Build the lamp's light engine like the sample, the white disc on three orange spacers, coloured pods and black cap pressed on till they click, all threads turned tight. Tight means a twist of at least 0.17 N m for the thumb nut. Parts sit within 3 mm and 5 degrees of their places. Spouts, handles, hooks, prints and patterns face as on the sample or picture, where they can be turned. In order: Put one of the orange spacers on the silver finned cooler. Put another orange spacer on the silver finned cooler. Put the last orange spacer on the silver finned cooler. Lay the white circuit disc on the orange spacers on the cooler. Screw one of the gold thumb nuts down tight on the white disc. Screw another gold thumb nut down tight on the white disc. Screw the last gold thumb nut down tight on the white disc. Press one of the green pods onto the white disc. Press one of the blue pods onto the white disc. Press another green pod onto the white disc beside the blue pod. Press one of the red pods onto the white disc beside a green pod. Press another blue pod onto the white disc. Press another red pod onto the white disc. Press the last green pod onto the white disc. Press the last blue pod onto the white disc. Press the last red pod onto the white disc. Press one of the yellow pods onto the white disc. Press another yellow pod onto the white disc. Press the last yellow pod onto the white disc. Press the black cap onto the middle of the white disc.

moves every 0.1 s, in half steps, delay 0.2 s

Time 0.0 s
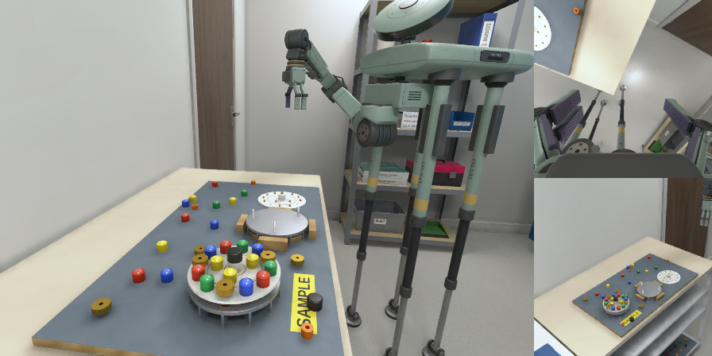C516 R527513532500600500472500596120e578493594

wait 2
B500503499
B501506498
B501509496
B501512495
B501515494
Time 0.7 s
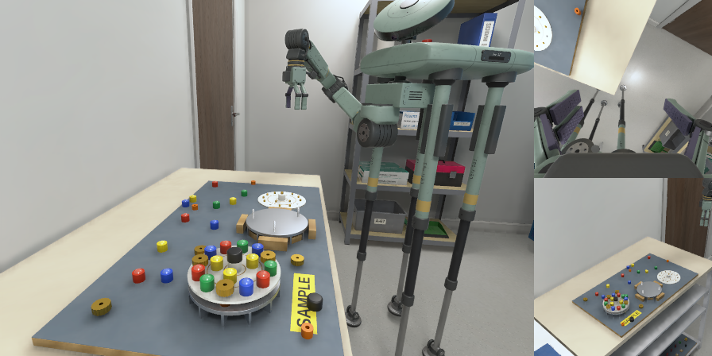C516 R527513531500600500472500596120e579493592

B502518493
B502520492
B502523491
B502525490
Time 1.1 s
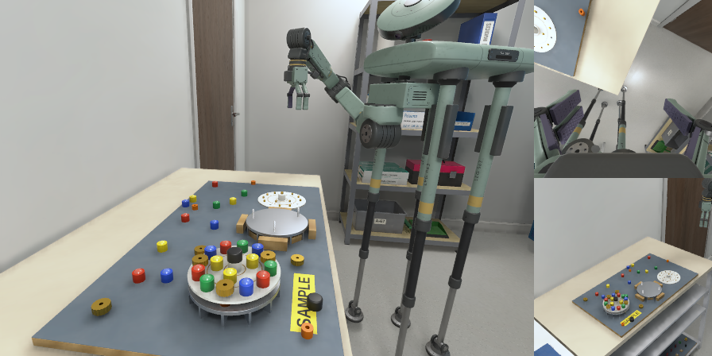C516 R528513526500600500474500597120e582493587

B503528489
B503530488
B503533487
B504535486
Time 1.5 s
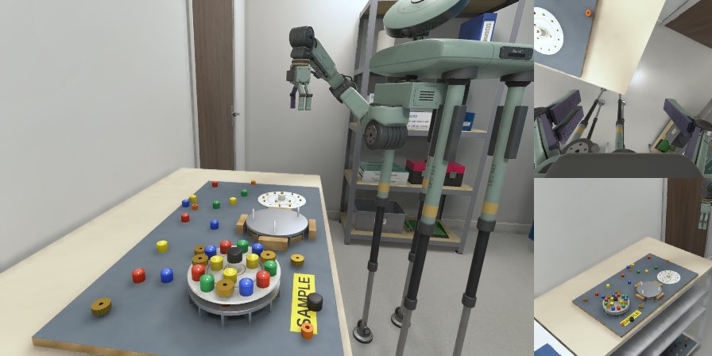C516 R530513519500600500477500597120e586493577

B504537486
B504537485
B504540484
B504541483
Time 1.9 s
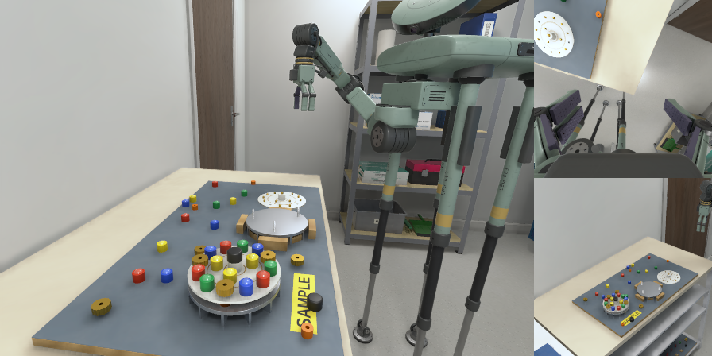C516 R533513509500600500481500598120e590493565

B504542484
B505543483
B505544482
B505546482
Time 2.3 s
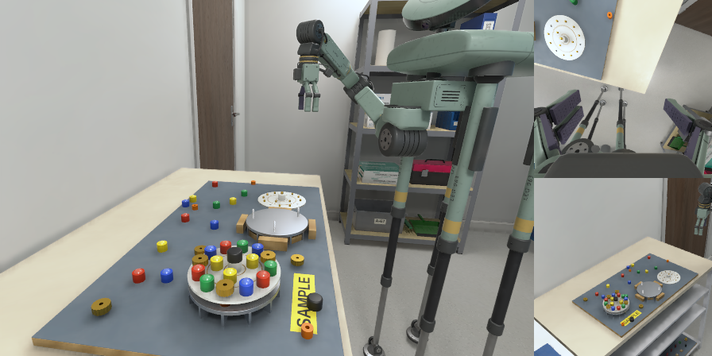C516 R535513498500600500486500599120e595493551

B504546482
B505546482
B505546482
B505545482
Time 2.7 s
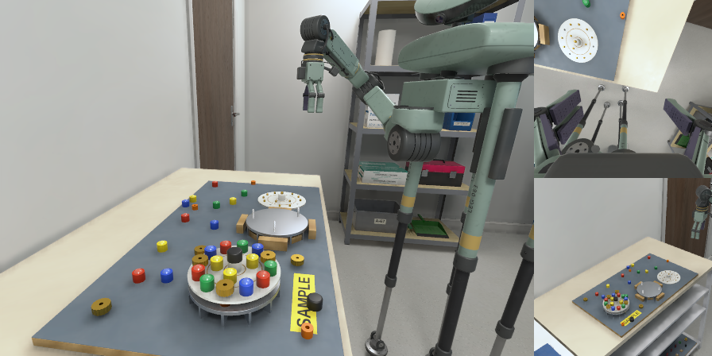C516 R537513485500600500492500600120e600493534

B505546481
B505545482
B504544483
B504544483
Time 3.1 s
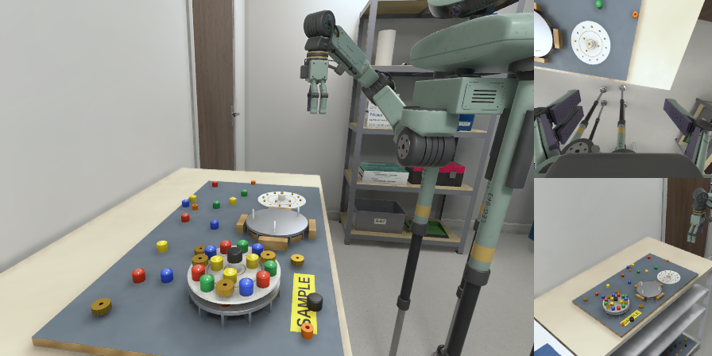C516 R538512472500600500497500600120e603493518

B504543483
B505541483
B505540484
B504539485
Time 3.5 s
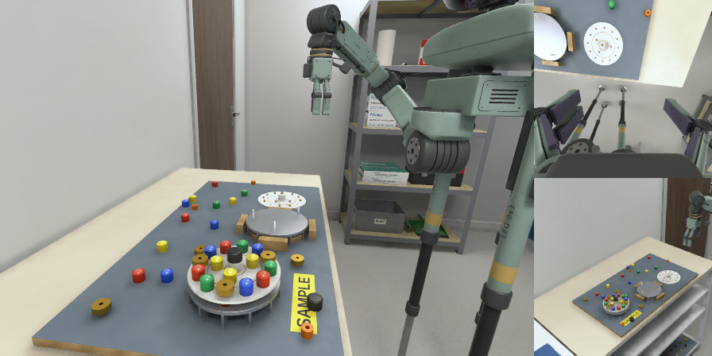C516 R538512460500600500502500600120e606493503

B503537486
B503535486
B504533486
B504531487
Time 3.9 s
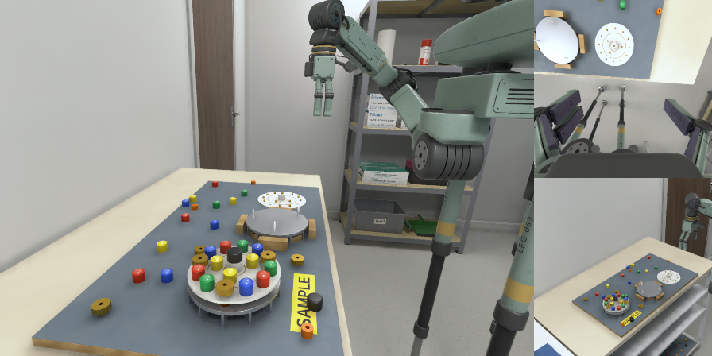C516 R538513449500600500507500600120e608493489

B503528489
B502526490
B502523491
B502522492
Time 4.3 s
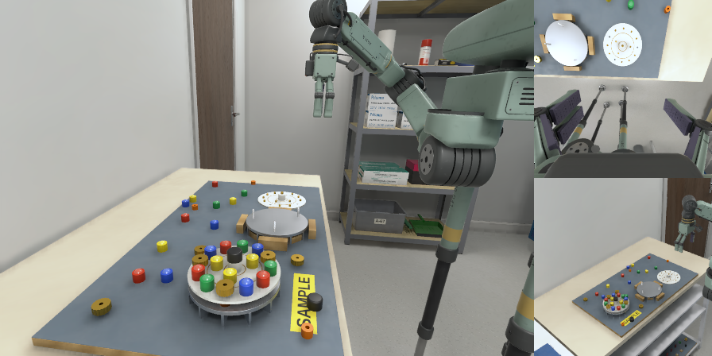C516 R537513441500600500510500599120e608493478

B502519493
B501516494
B501513494
B501510496
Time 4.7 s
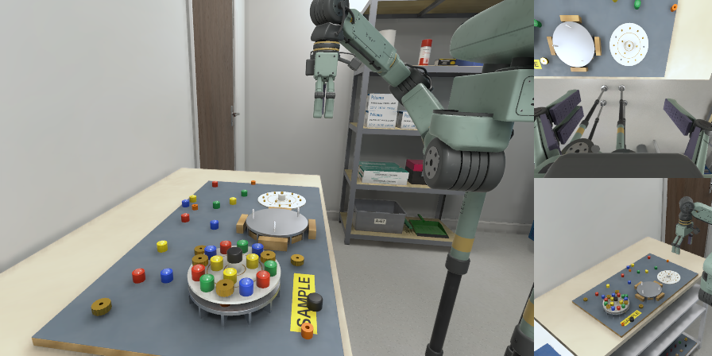C516 R536513436500600500512500599120e609493471

B501506497
B500503499
hold
hold
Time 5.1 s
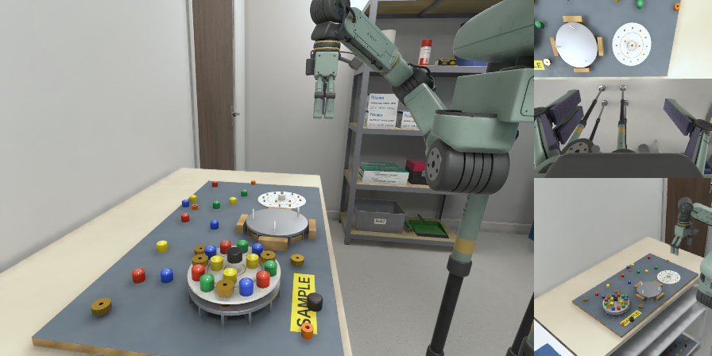C516 R536513434500600500513500599120e609493469

hold
R490510511500502500460
R479522522500506500460
R463538540500510500460
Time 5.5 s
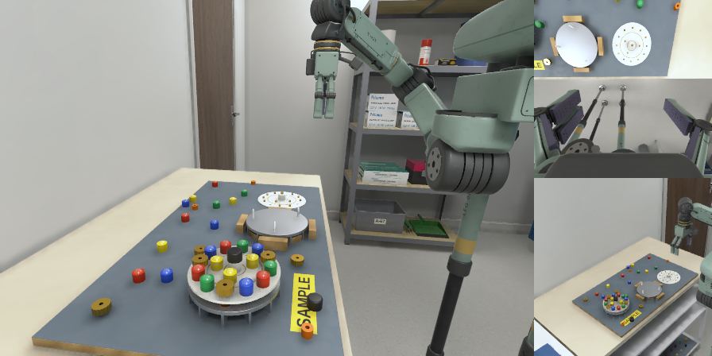C516 R536513435500600500514500599119e608493469

R448550556500512500460
R441558563500514500460e474524511
R439560564501514502460e476522511
R439560564501514502460
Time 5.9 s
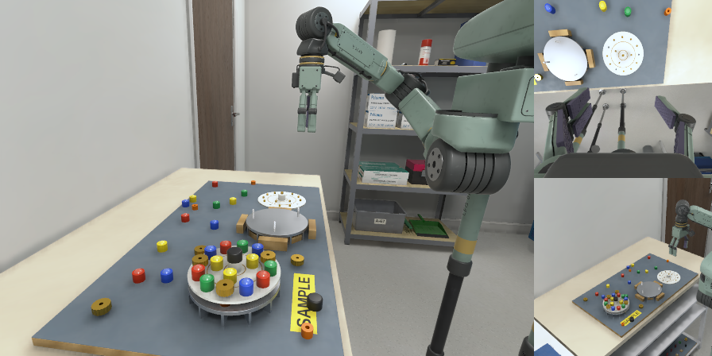C516 R526523445501600499522500597090e604498471

R441560563501516502460
R439562564501516502460
R441560563503514501462
R441560563503514501500
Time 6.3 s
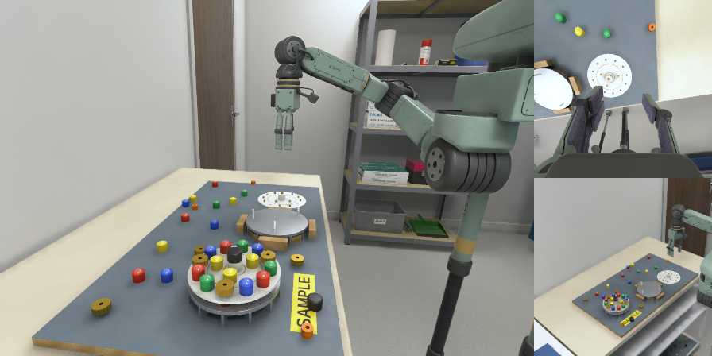C516 R514535457501600499532501595058e599502473

R441562563501514502500
R441564563501516502500
R442564563501516502500
R449556553503512501500
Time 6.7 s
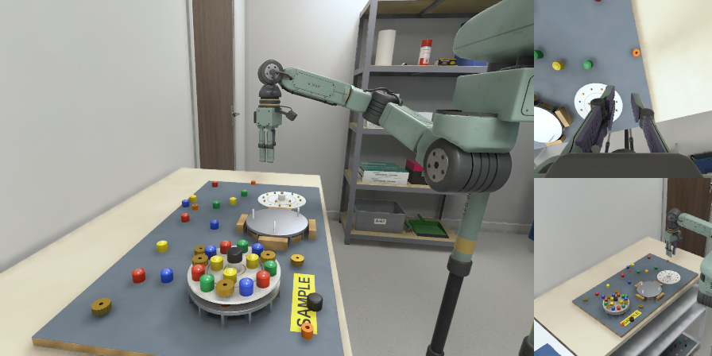C516 R502548471501600499542501591024e590508474

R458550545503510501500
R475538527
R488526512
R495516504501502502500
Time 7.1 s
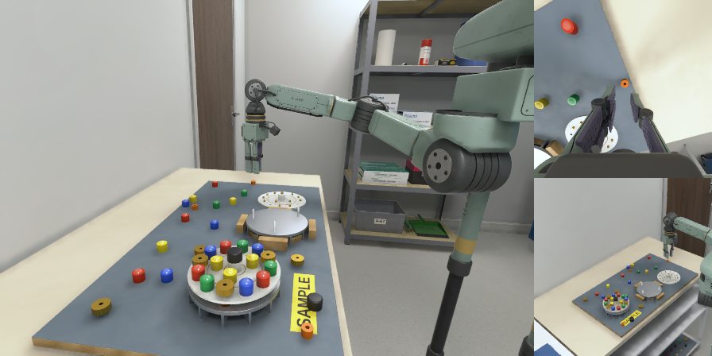C516 R492560482501600499550500587024e580515474

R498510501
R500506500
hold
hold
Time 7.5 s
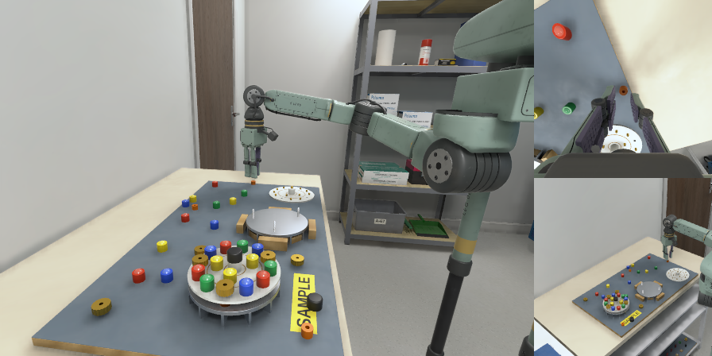C516 R491563482500600500550500586024e580516474

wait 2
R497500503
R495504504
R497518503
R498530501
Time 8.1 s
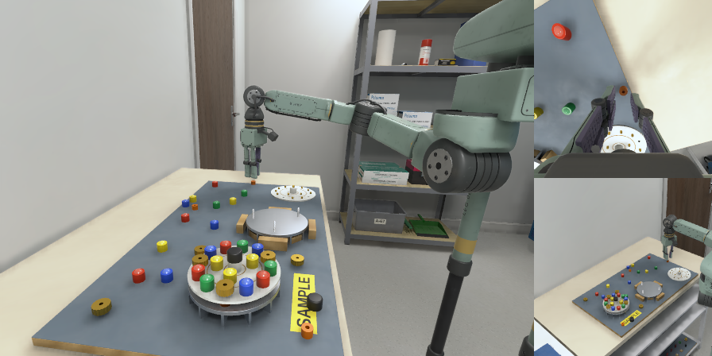C516 R491563483500600500550500586024e579517474

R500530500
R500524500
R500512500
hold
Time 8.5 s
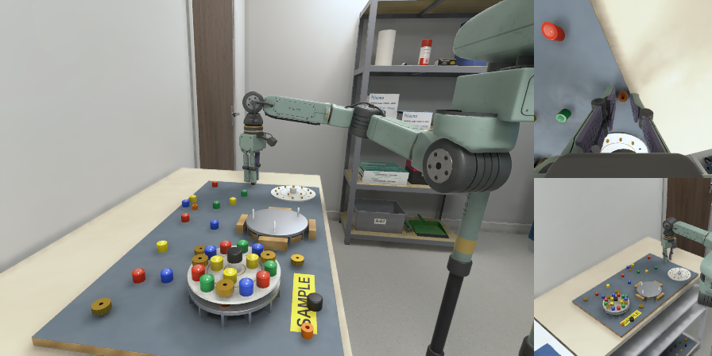C516 R490569483500600500550500586024e579520475

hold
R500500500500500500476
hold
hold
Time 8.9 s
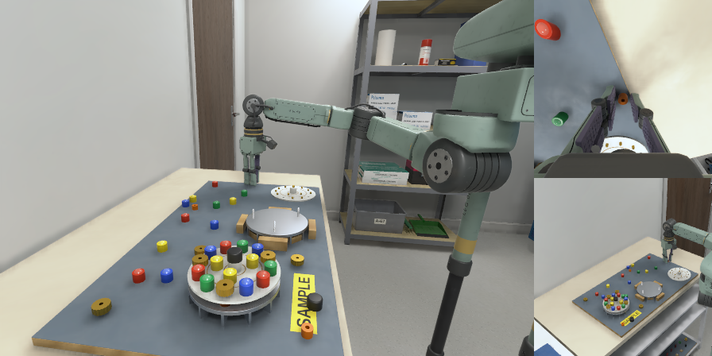C516 R490570483500600500550500586023e580520475

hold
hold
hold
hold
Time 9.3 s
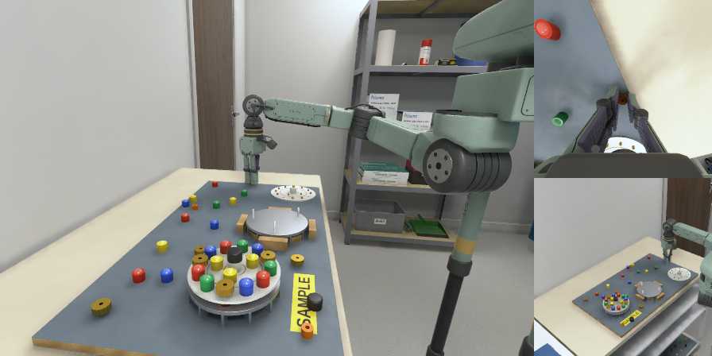C516 R490570483500600500550500586013e580520475

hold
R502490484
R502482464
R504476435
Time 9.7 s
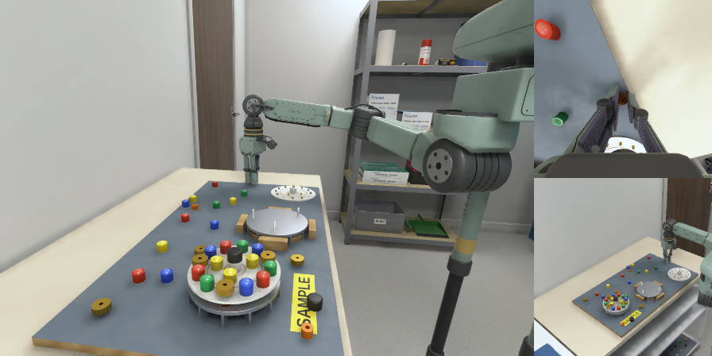C516 R490569482500600500550500586013e580520475

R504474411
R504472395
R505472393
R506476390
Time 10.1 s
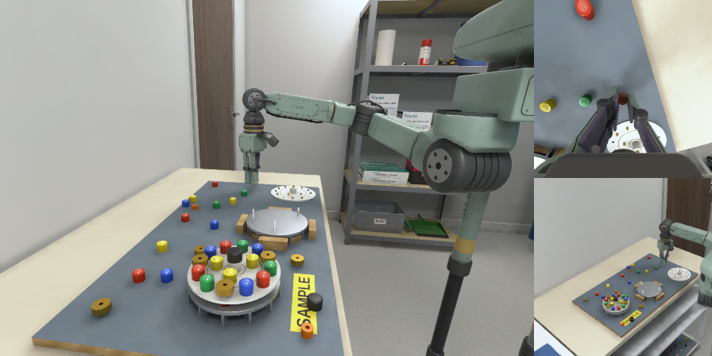C516 R491564465500600501550500586013e580516474

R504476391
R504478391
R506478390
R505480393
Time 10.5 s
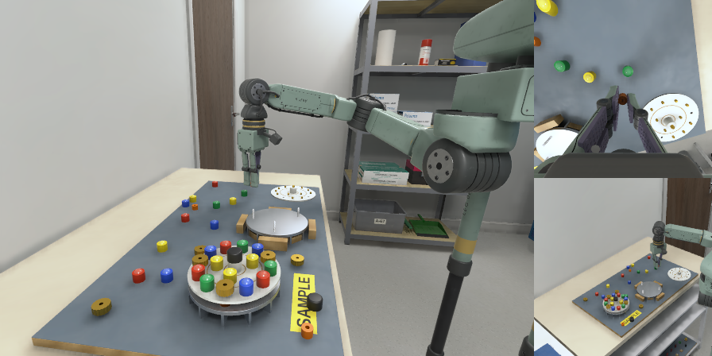C516 R493558441500600501550500586013e576512472

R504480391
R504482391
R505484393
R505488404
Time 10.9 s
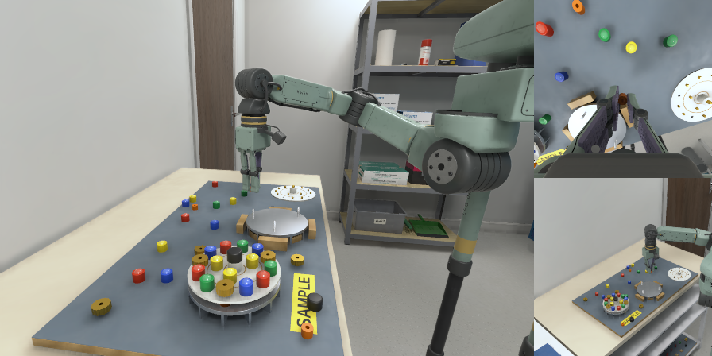C516 R494554418500600500550500586013e567507468

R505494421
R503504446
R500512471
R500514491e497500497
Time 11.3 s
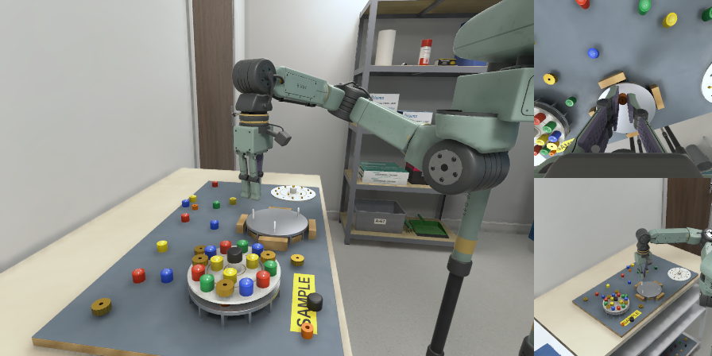C516 R495553401500600500550500586013e559504463

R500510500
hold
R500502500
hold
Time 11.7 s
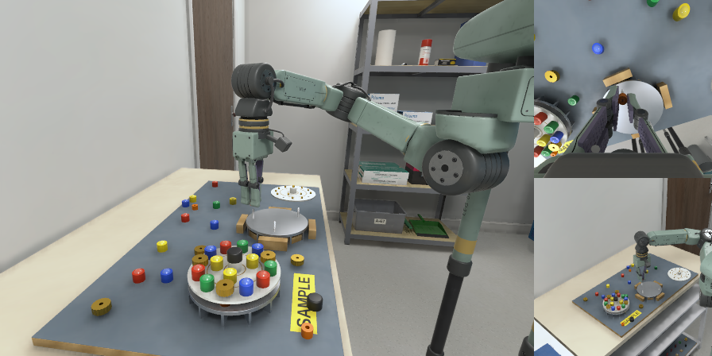C516 R495555399500600500550500586013e558504463

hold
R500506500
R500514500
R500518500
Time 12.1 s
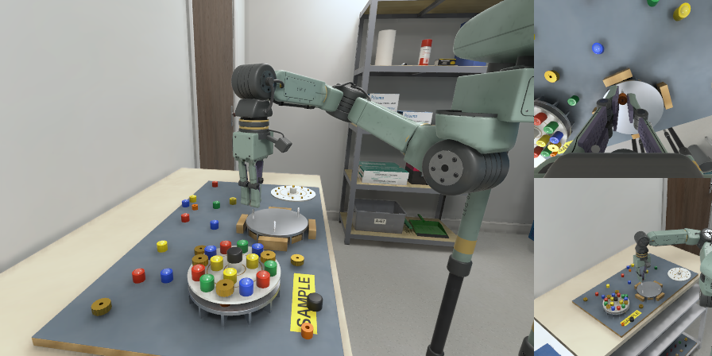C516 R495556399500600500550500586013e558505463

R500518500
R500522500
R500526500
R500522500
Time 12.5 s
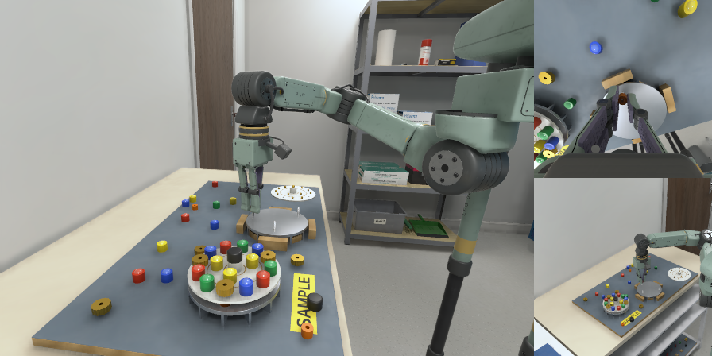C516 R495559399500600500550500586013e558506463

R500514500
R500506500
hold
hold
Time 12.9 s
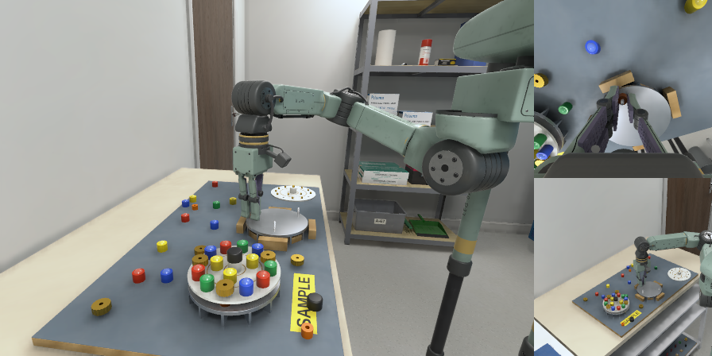C516 R495563399500600500550500586013e558508464

R500500500501500502511
hold
hold
hold
hold
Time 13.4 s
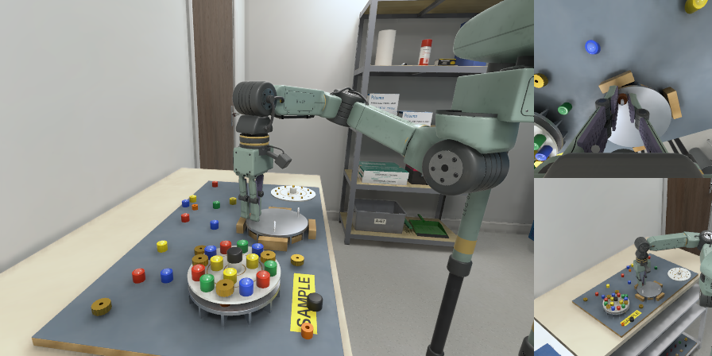C516 R495563399499600500550500586022e558508464

hold
R500482500
R498464501
R488458507
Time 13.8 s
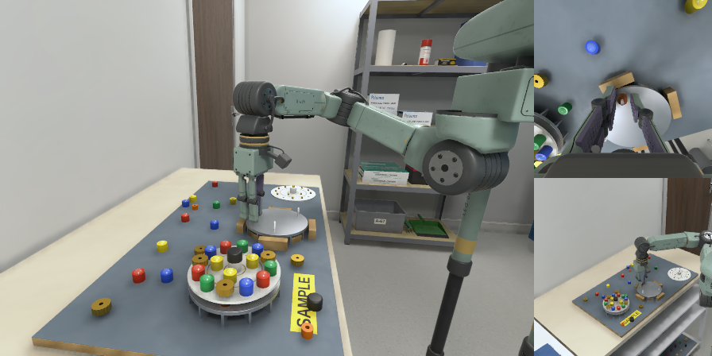C516 R495562399499600500550500586024e558508464

R472464517
R446478535
R423492549
R412504559
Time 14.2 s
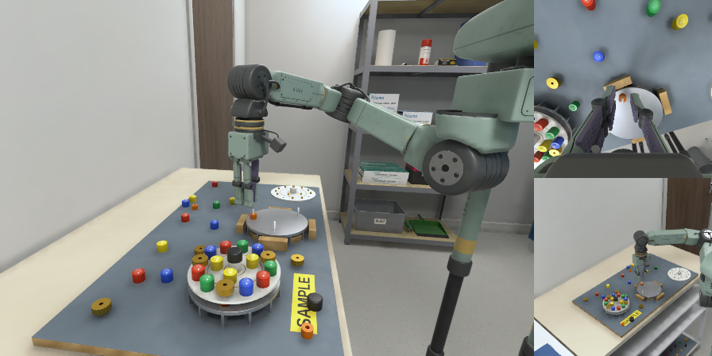C516 R489554403499600500550500586024e557505462

R409510560
R409516560
R410520558
R417524554
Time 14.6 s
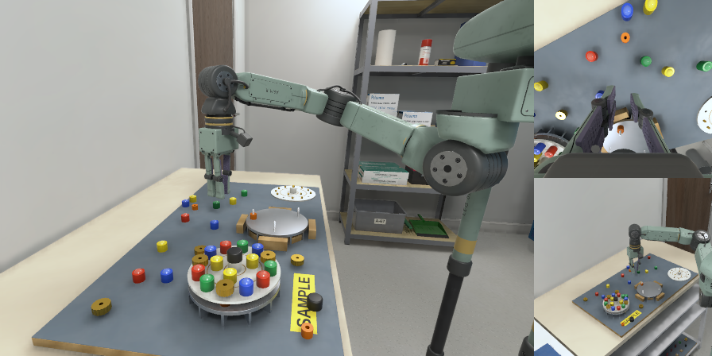C516 R469556416500600500550500586024e548508458

R432524543
R456524528
R478524514
R491518504
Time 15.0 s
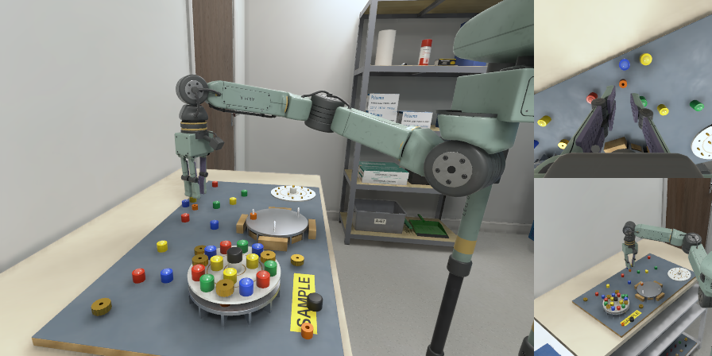C516 R455561425500600500550500586024e540512452

R498512501
hold
R500502500500500500500
hold
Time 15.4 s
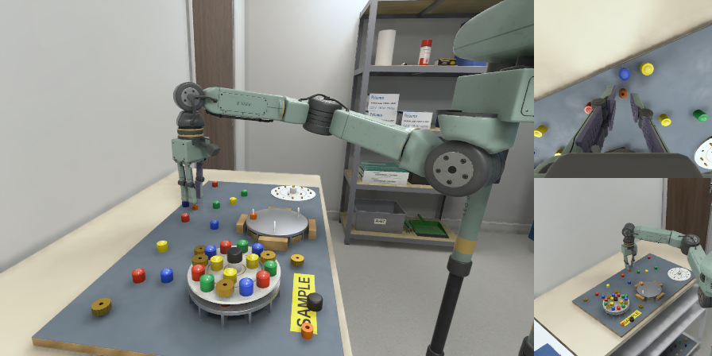C516 R454564426500600500550500586024e540514452

hold
R500514500
R500528500
R500530500
R501522497
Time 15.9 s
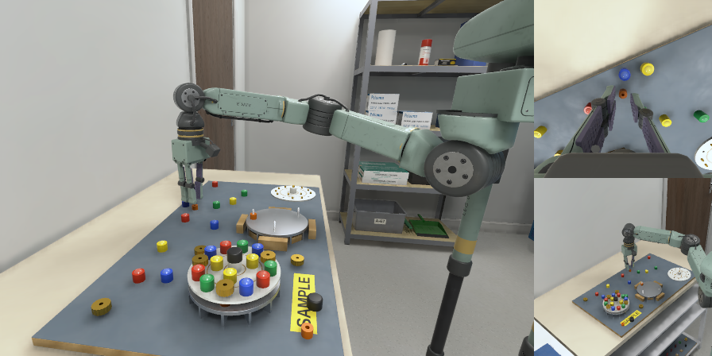C516 R454566426500600500550500586024e540515453

R501510497
R500504500
hold
hold
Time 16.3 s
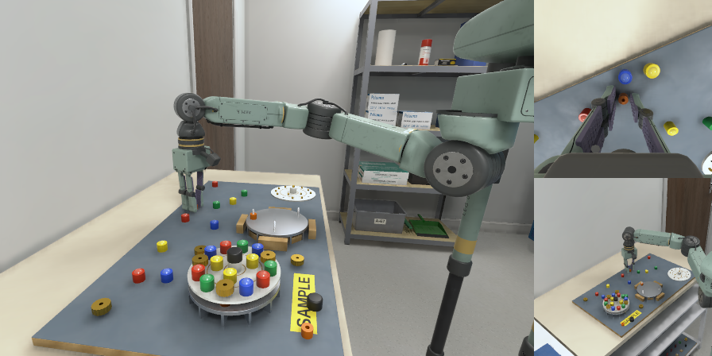C516 R454570425500600500550500586024e540516453

R500500500500500500476
hold
hold
hold
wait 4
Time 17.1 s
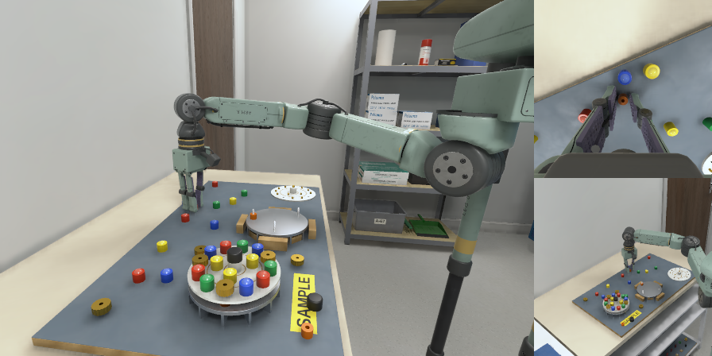C516 R454570426500600500550500586015e540516453

hold
hold
hold
hold
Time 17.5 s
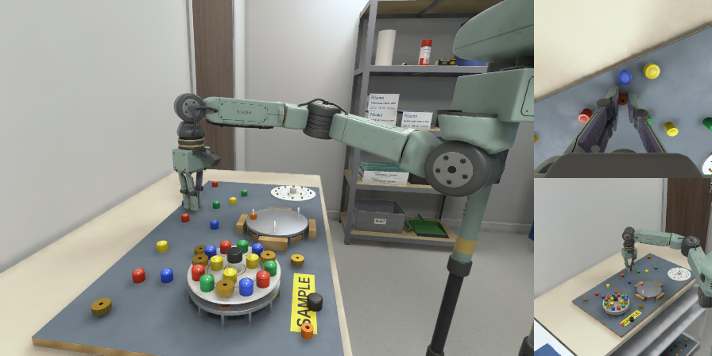C516 R454570426500600500550500586013e540516453

R513494490
R527486477
R548476461
R567470449
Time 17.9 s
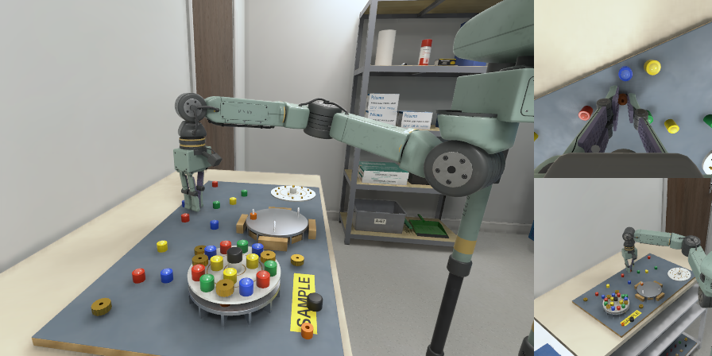C516 R457568423499600500550500586013e542515454

R576468440
R579468437
R580468438
R578468439
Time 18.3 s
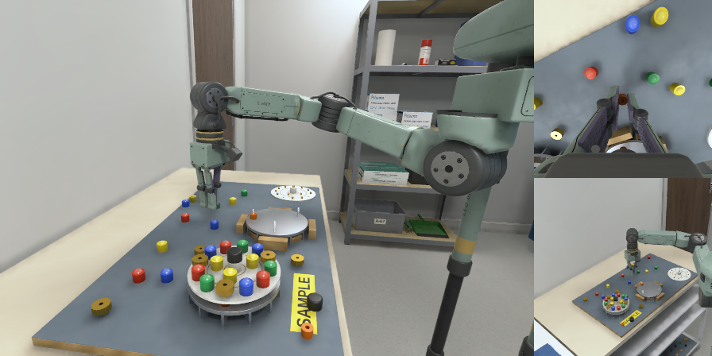C516 R472562411499600501550500587013e549511459

R581468436
R583472435
R580474438
R578478439e512472497
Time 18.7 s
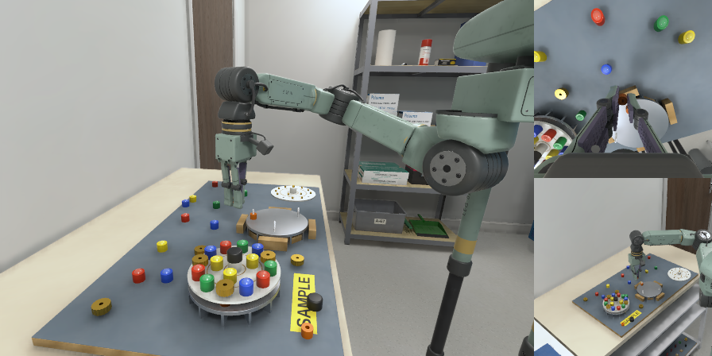C516 R490555397499600501550500586013e554505460

R569486443
R558496453
R535508471
R516516486
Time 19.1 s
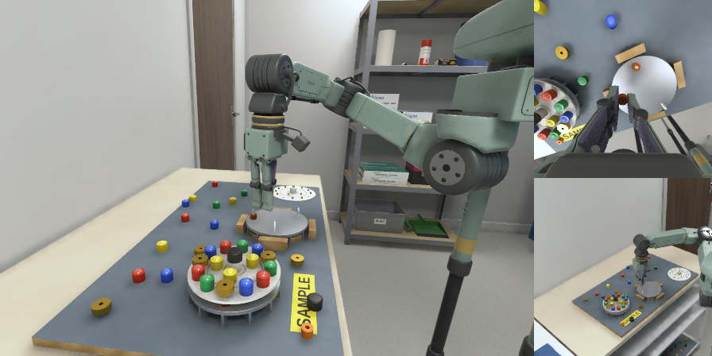C516 R505552386499600501550500586013e556500460

R505516496
R501512497
hold
hold
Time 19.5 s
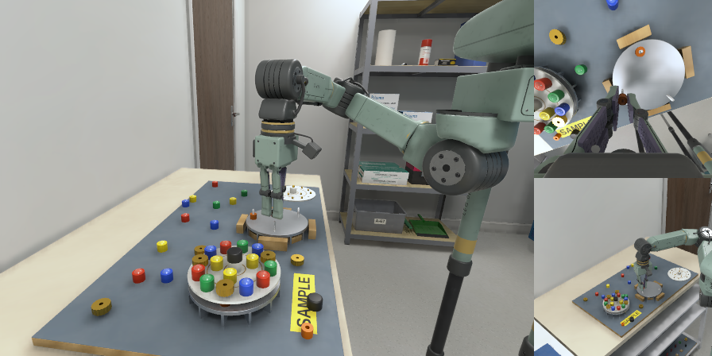C516 R507555384500600500550500586013e555501460

hold
R500508500
R501516502
R500518500
R498516501
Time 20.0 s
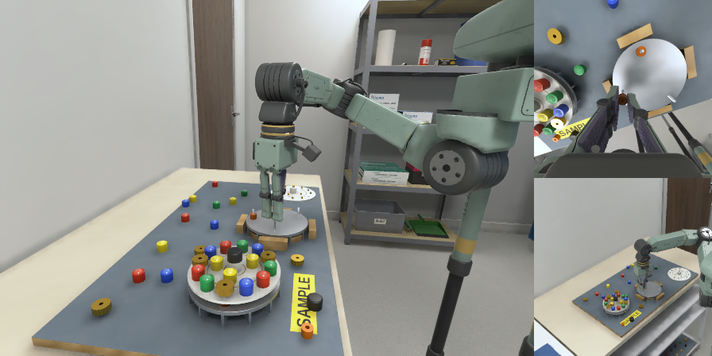C516 R507557384500600500550500586013e555502460

R500522500
R500526500
R500522500
R500514500
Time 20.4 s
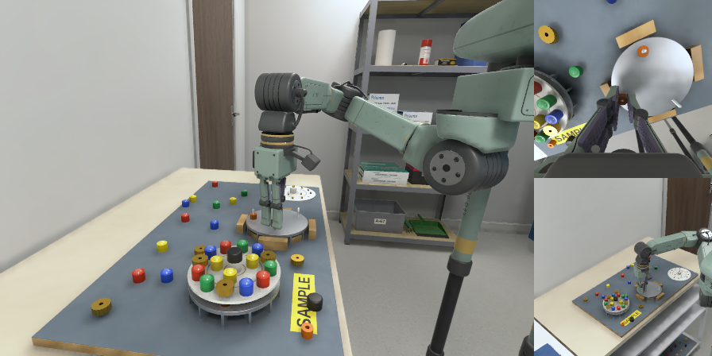C516 R507562384500600500550500586013e554504461

hold
R500502500
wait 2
R500502500500500500511
hold
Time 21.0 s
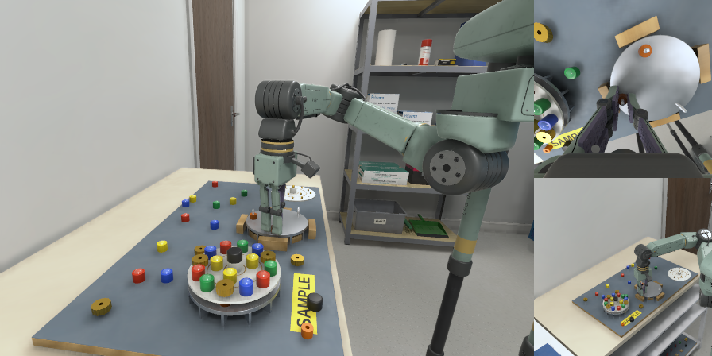C516 R507563384500600500550500586013e554505461

hold
hold
hold
hold
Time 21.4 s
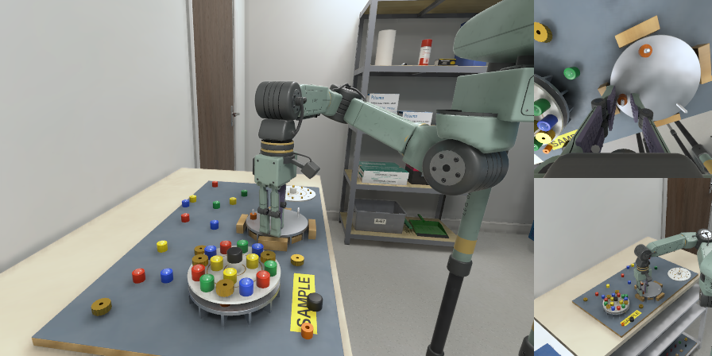C516 R507564384500600500550500586024e554505461

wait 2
R500484500
R499464498
R500446491
R504436479
R509440450
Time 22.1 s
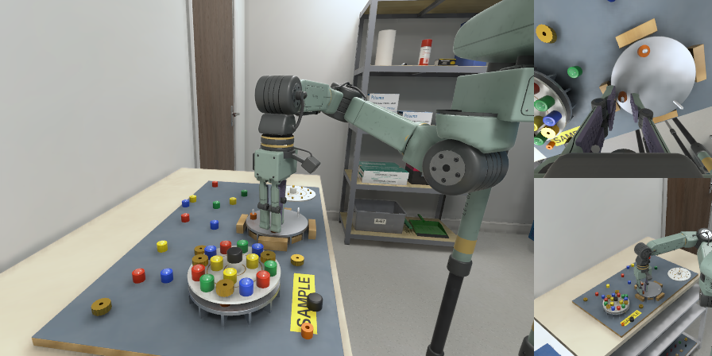C516 R507559384500600500550500586024e555502460

R512456423e451478454
R514478408e434496444
R515490401e435492437
R515502401e439488431
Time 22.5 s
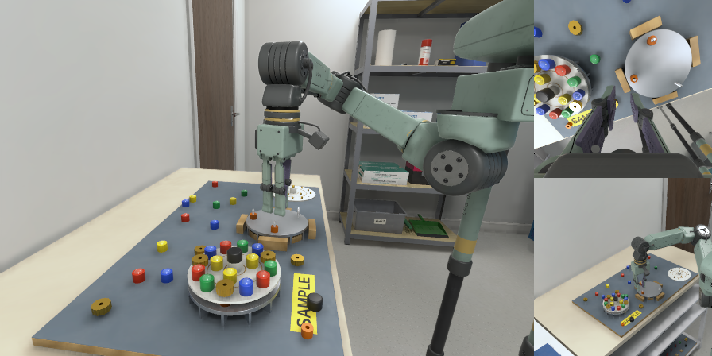C516 R509547371500600500550500586024e545498451

R516510399e430510426
R515518400e431520423
R516526399
R514532404
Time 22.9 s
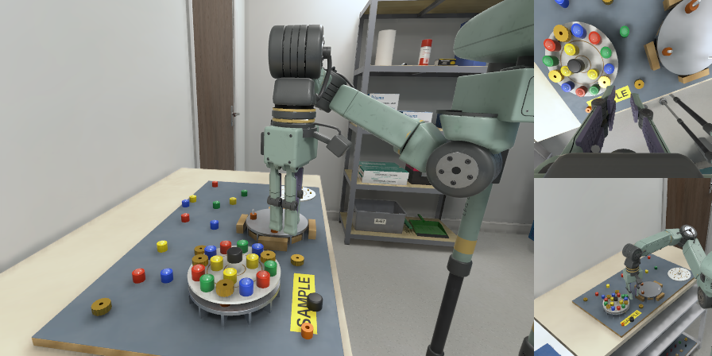C516 R512548349500600501550500586024e531498434

R515536410
R510544430
R508546448
R503538472
